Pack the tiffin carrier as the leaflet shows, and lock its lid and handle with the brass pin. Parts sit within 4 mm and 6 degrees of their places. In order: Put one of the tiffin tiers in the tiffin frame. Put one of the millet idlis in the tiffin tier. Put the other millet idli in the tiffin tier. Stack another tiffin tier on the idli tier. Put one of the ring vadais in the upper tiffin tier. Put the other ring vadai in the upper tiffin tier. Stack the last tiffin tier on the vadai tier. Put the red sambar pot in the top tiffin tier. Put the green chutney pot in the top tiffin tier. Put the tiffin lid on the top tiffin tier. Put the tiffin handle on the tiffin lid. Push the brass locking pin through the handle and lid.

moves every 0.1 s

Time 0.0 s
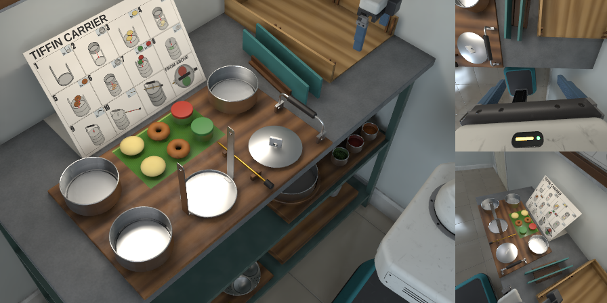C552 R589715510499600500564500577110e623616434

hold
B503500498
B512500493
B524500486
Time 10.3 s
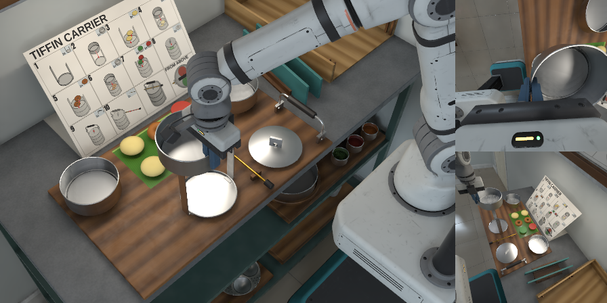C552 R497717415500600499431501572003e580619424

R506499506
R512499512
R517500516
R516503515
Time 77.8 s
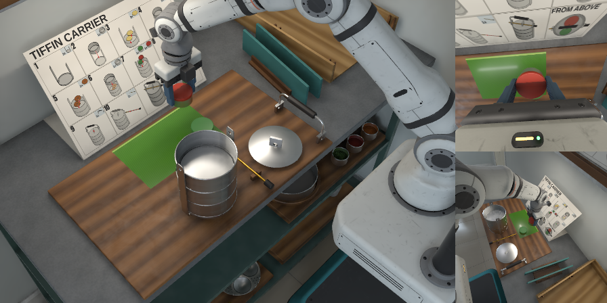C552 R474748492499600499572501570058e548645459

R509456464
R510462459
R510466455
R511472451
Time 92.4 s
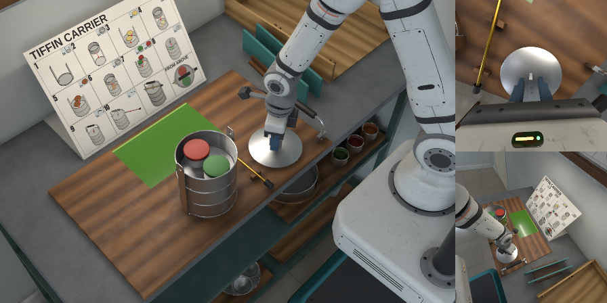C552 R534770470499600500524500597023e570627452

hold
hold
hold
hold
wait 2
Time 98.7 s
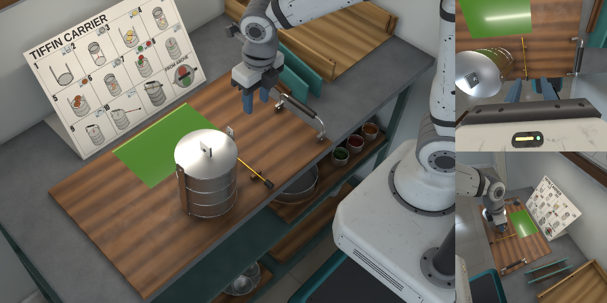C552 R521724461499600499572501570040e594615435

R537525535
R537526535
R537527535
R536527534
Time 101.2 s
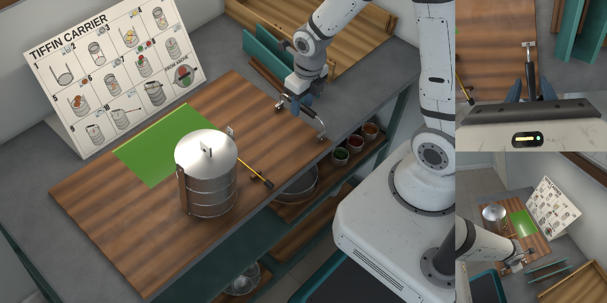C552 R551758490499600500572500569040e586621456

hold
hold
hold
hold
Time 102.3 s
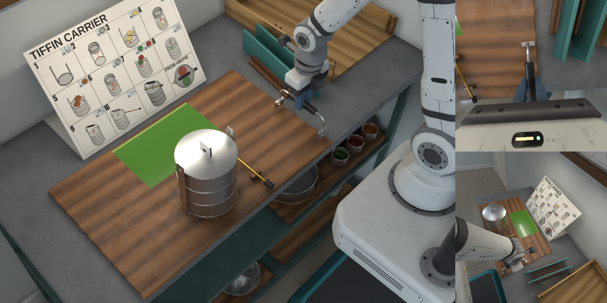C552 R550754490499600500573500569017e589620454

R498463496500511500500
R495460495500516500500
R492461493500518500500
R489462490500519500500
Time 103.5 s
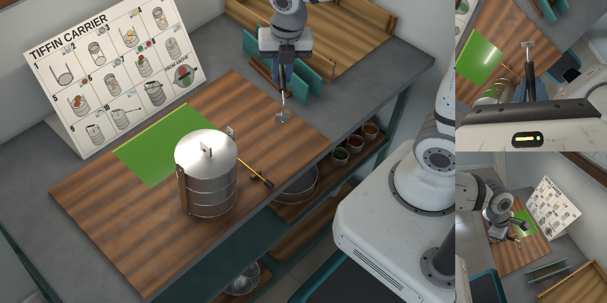C552 R532715472499600500600501499017e605614433

R474482475499519500500
R473484475500519500500
R473484475500519501500
R473485474500519500500
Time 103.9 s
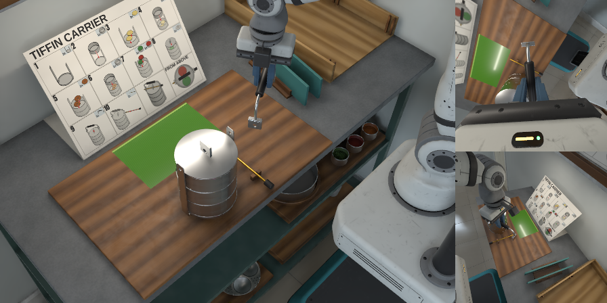C552 R523710463499600500597501476017e602614433

R473487474500520500500
R472489473500520500500
R471491473499519501500
R471495473499519501500
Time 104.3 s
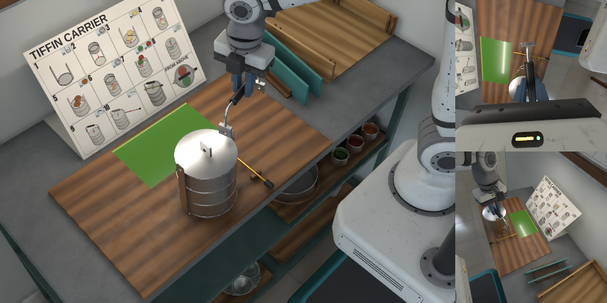C552 R510705451499600500585500448017e597615432

R472500474500519500500
R473504475500517500500
R475505476500514501500
R480505480500510501500
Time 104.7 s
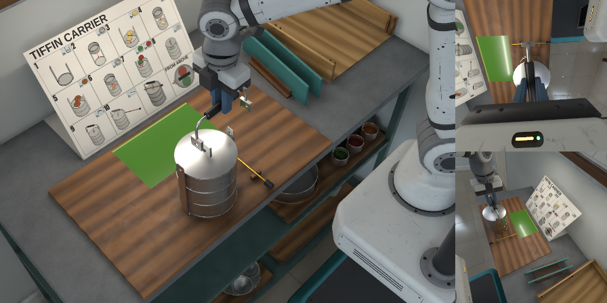C552 R500706441500600500572500430017e588617431

R485504485
R491502492
hold
hold
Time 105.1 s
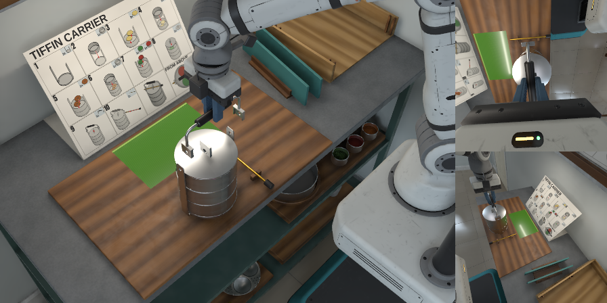C552 R497707438499600500570501429017e584618431

hold
hold
R495500495
R490501490
R488504488
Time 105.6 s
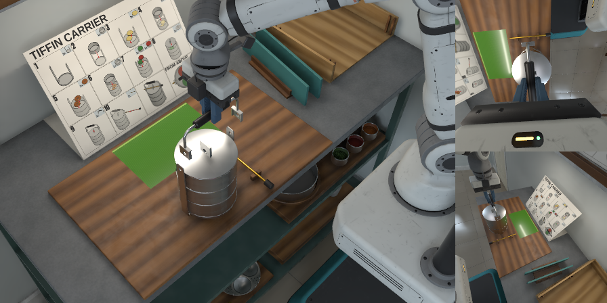C552 R495707436499600500570501428017e582618430

R491508491
R495510496500501501500
R498512499
R500513500
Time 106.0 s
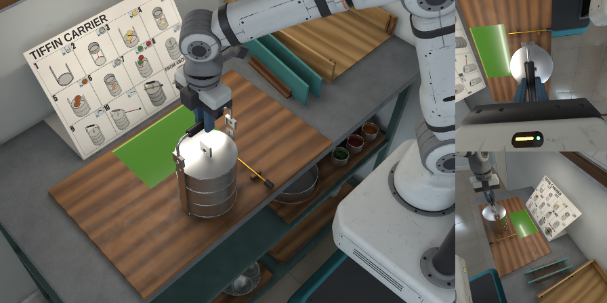C552 R492711434499600500569501428017e579620430

R501513500
R500510500
R500508500
R500507500
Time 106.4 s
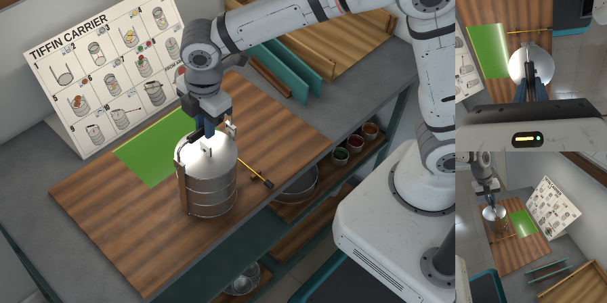C552 R492716434499600500569501428017e578620430

R500506500
R500504500
hold
hold
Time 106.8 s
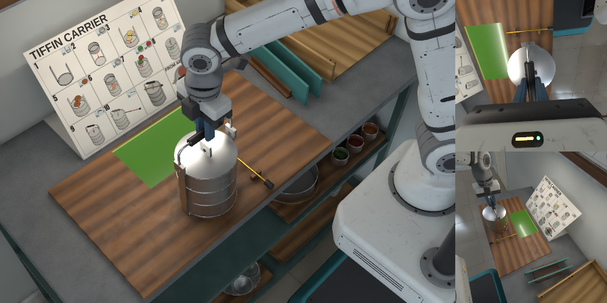C552 R492718434499600500569501428017e577620430

R500500500500500500523
hold
hold
hold
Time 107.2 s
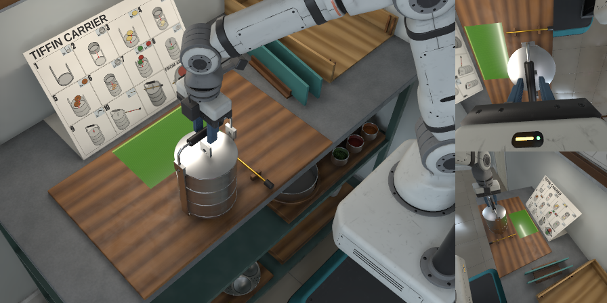C552 R492718434499600500569501428036e577621430

hold
hold
R500498500
R500490500
R501480500500499500500
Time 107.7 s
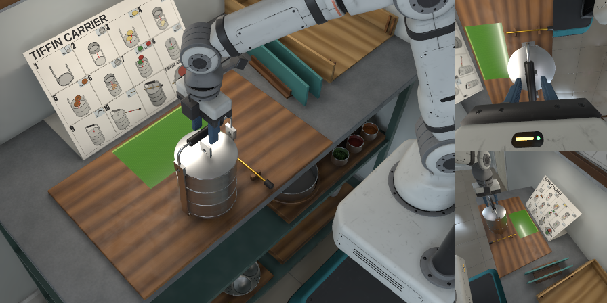C552 R492716434499600500569501428040e577620430

R503468500500496500500
R506461501500491500490
R513462502500486500500
R520468503500483501500
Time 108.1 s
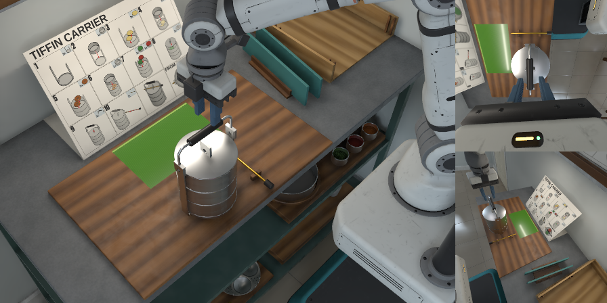C552 R495703434499600500577501436030e584618430

R529478503501481501500
R534488504501480501500
R537500504501480500500
R535509505500480500500
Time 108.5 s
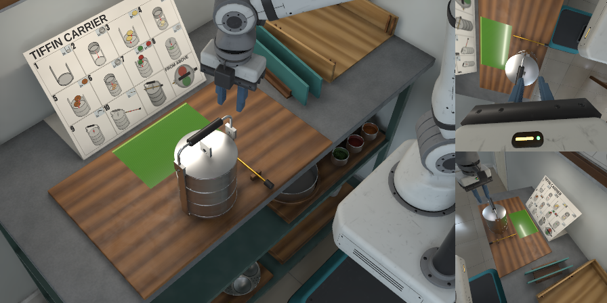C552 R508697436497600501591503459030e598614429

R532518504500480500500
R527525504500480500500
R522530503500481501500
R518533502500481501500
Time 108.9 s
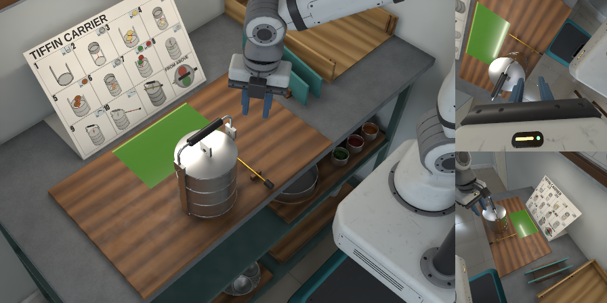C552 R519706437495600500599505486030e607613429

R515535501500480501500
R512537501500480501500
R509538501500480500500
R508537501500480500500
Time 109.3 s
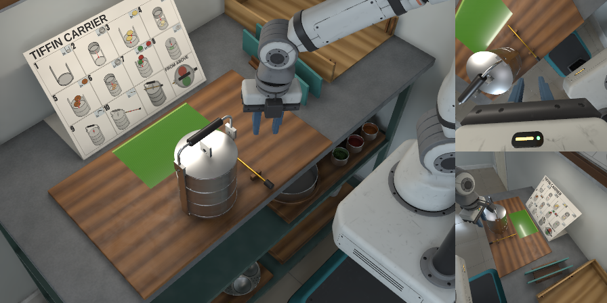C552 R524721438494600499599506514030e605614429

R508537501500480501500
R508538500500480501500
R507538500500481501500
R506538500500481501500
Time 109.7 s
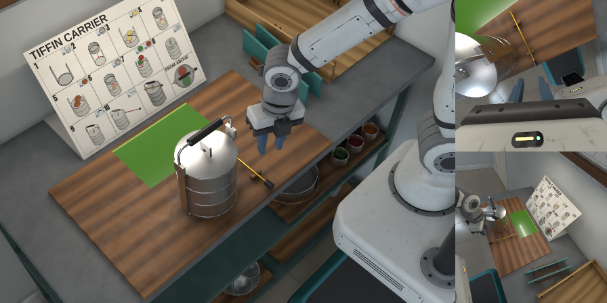C552 R527737438494600497591507540030e597615430

R505537501499480501500
R505537500499480501500
R503535500500483501500
R503533500500486501500
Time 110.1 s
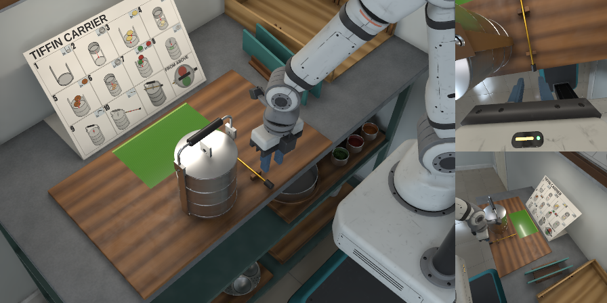C552 R529750438494600495579508561030e586618433

R501526500500491501500
R501520500500495500500
R500510500
R500503500
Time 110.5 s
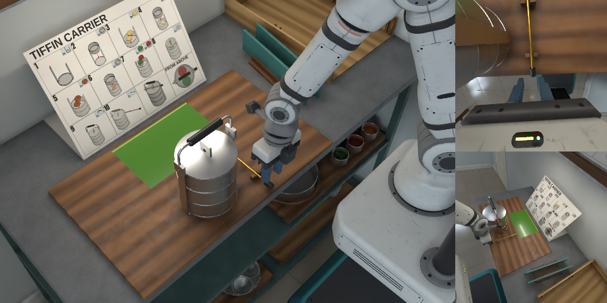C552 R529760438494600494571508570030e577621434

hold
hold
hold
R500510500
R500519501
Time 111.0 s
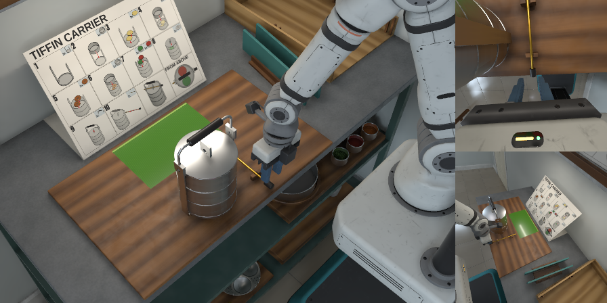C552 R529760438494600495571508569030e576621435

R500526501500501500500
R500525501
R501520500
R500513500
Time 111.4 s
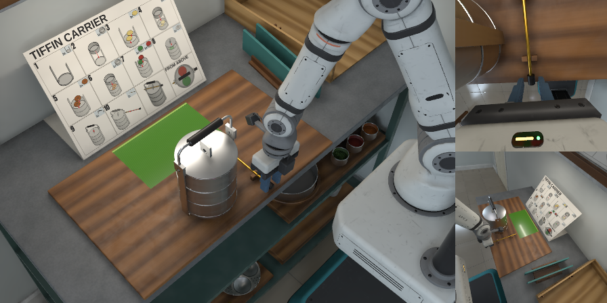C552 R529770439494600495572508569030e566626436

R500506500
hold
R500500500
R500500500500500500470
hold
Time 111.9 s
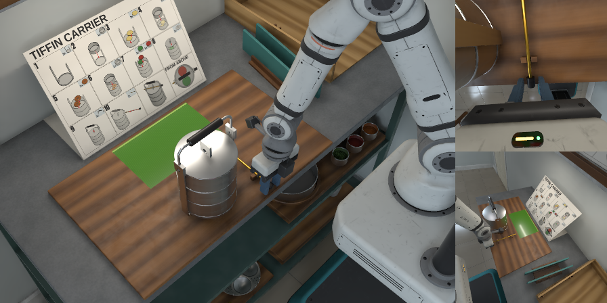C552 R529772439494600495572508569030e565627437

hold
hold
hold
hold
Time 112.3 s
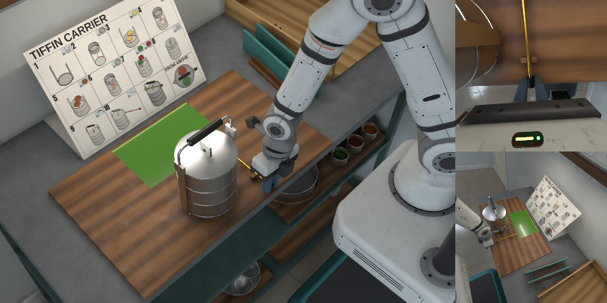C552 R529772439494600495572508569014e564627437

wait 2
R500490500
R501478501
R503465503
R507458506
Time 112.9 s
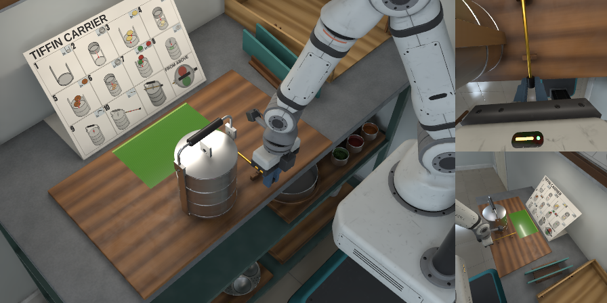C552 R529767439494600495572508569014e572623436

R514455514
R522458521500499500500
R523470522500492499500
R520481519501485499500
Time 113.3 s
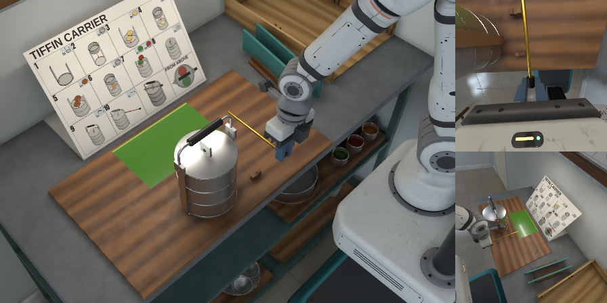C552 R537749446493600494569509571014e593616434

R515489515501480499500
R514491514501479499500
R514493513501480499500
R513493513502480499500
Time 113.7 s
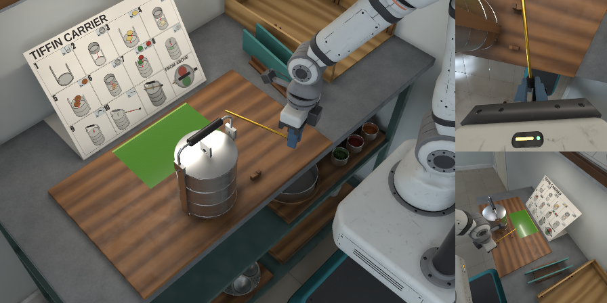C552 R543745452496600494547507588014e599614434

R512493514502480499500
R512493515501480500500
R511493515501480500500
R510493515501480500500
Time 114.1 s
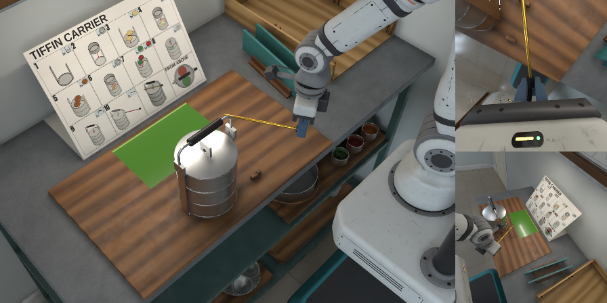C552 R547742458498600495521506598014e603614434

R508492516502480500500
R507492517502480500500
R505492518501480499500
R503492518501480500500
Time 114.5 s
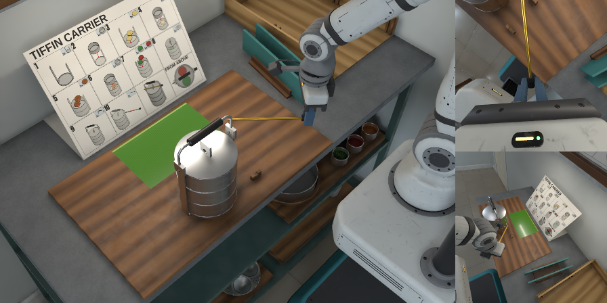C552 R550740463499600496496504600014e606614433

R499493518501479500500
R497493518502479500500
R493493517502480500500
R491494516501480501500
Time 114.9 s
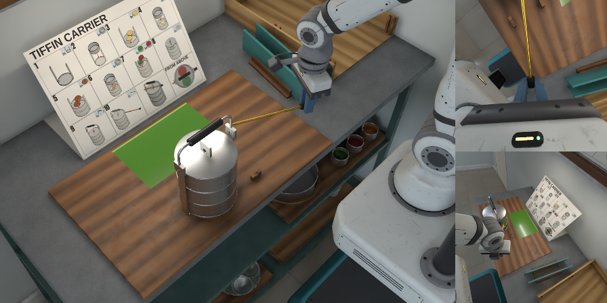C552 R549736471500600498464502593014e605614435

R490494516501480501500
R489495516501480501500
R489496514501482500500
R490496513501484500500
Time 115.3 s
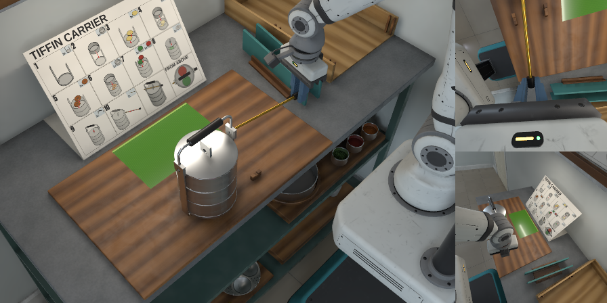C552 R545734478500600499440501580014e601614438

R491496512501488501500
R492496511500492501500
R495497507
hold
